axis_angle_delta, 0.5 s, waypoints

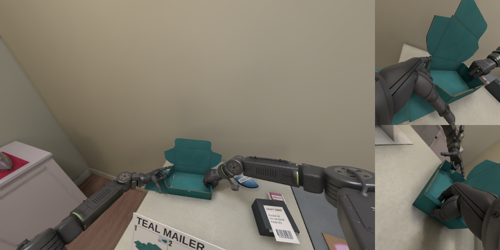R 479 -157 843, 0 -2 -100, 30 95 -2, 2, tips 12 29 105, 16 44 101, 5 43 60, -8 37 49, -18 34 44. L 526 56 857, -38 -86 -34, -92 39 6, 81, tips 10 26 96, 22 -117 86, 5 -39 65, -9 -34 56, -18 -33 50. Base. Camera 142 -9 1450, 83 -8 -56, -10 -100 0

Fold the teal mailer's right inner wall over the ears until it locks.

right position: 0.0 -0.2 0.0; rotation: 0.99 0.00 -0.12 0.9; gripper: 0.0; thumb: 0.7 3.7 -2.1; index: 0.1 -1.0 -0.5; middle: 0.0 -0.3 -0.2; ring: 0.0 0.0 -0.1; little: 0.0 0.1 -0.1
left position: -0.1 0.0 -0.1; rotation: 0.56 0.53 0.64 0.7; thumb: 0.0 0.0 0.0; index: -0.2 0.1 0.0; middle: 0.0 0.0 0.1; ring: 0.0 0.0 0.0; little: 0.1 0.1 -0.1
base: 0.0 0.0 0.0
